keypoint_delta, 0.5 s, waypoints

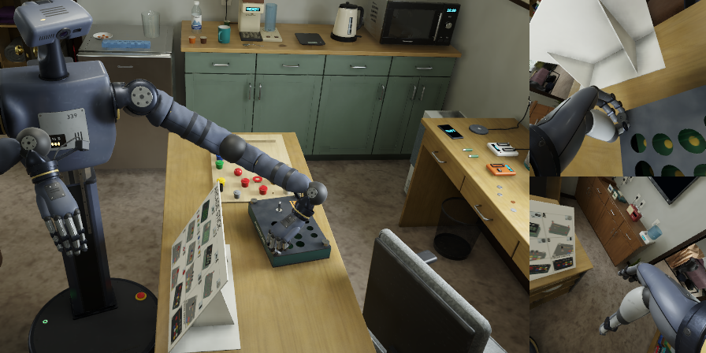R -399 778 883, 0 100 0, 63 0 -77, 96, tips 15 -12 123, 21 106 124, 4 106 125, -13 107 122, -28 104 102. L 116 1061 1181, 0 100 0, 85 0 53, 11, tips 23 -32 124, 25 -63 126, 4 -54 124, -10 -41 58, -21 -40 53. Base. Camera 1130, 4 55 83, 100 -7 0

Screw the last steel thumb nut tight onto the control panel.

R499500500501499502499499500t500500500 L498499501493500492508500508t489471487i496519493m502507496r500499498l500498498 B500500500
